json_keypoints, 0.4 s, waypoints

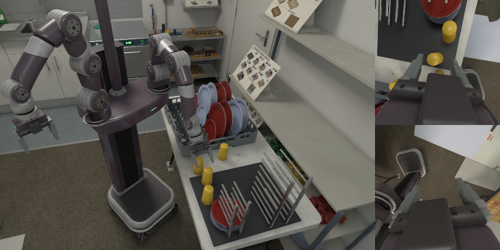R 127 -447 439, 0 -1 -100, 0 -100 1, 94. L 483 103 175, 49 -3 -87, -49 -84 -24, 70. Base. Camera 955 -538 1083, -52 56 -65, 72 70 3
{"right": {"points": [127.0, -445.8, 559.0, 126.9, -389.6, 438.6, 126.9, -503.6, 439.3]}, "left": {"points": [424.4, 107.0, 279.7, 460.8, 64.9, 164.2, 504.6, 140.7, 185.5]}, "base": [0.0, 0.0, 0.000]}

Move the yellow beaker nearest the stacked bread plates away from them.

{"right": {"points": [127.3, -446.1, 558.8, 127.1, -389.9, 438.5, 127.2, -503.9, 439.2]}, "left": {"points": [475.6, 43.3, 242.9, 538.1, -3.4, 141.3, 544.7, 86.3, 143.9]}, "base": [0.0, -0.1, 0.000]}
